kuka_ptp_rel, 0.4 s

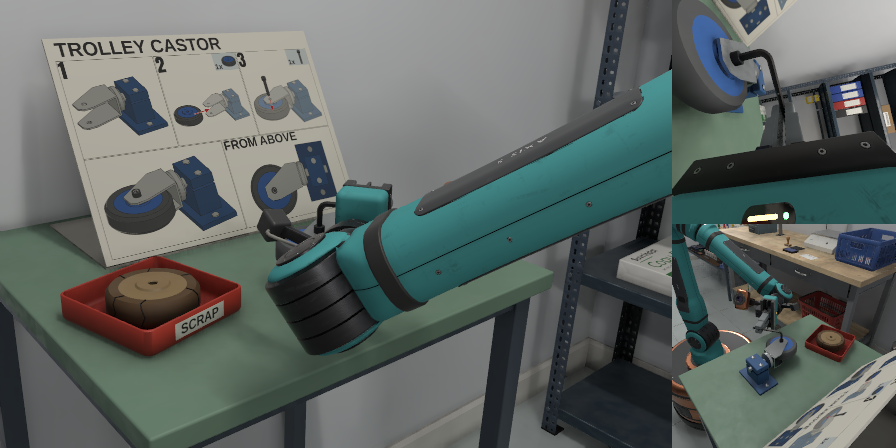R joints -54 -7 132 -93 86 -146, 514 250 960, 86 -51 0, 0 1 100, 6. Camera -197 516 1216, 90 -27 -34, -27 -96 4

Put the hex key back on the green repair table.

PTP_REL {A1 -0.44, A2 0.89, A3 -0.67, A4 1.38, A5 2.26, A6 0.24}
GRIP(0.0)
